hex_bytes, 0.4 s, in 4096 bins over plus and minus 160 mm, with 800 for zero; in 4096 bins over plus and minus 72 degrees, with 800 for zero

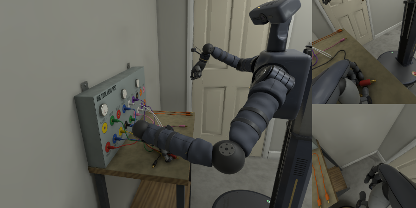R 261 319 1298, -14 85 -50, -40 42 82, 11, tips 17 28 106, 17 66 108, 6 43 74, -10 40 66, -22 39 60. L 49 513 689, 32 94 -15, -42 -1 -91, 12, tips 18 -28 106, 18 -65 108, 7 -44 74, -10 -40 66, -21 -39 59. Base. Camera 1369, -2 35 94, 100 5 0

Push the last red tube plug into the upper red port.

800800800800800800E32800800800800800800800800800800800800800800800800800800800800800F808077D87FC81184B7FE800800800800800800800800800800800800
